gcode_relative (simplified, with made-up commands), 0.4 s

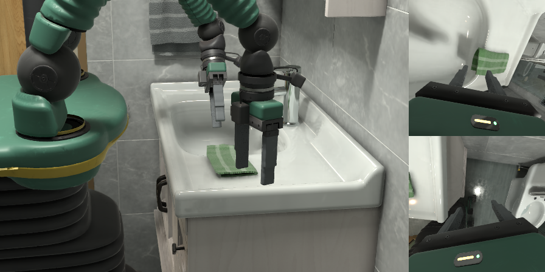R 432 -229 914, 0 0 -100, 30 -95 0, 80. L 461 257 857, -3 -57 -82, -3 -82 57, 51. Base. Camera 134 -1317 1376, 17 93 -33, 98 -18 1

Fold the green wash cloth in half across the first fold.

T1 G91 G1 X-0.3 Y-0.5 Z0.0
T2 G91 G1 X-1.4 Y-1.7 Z-17.0 A-6.9 B0.2 C0.1 S58.8
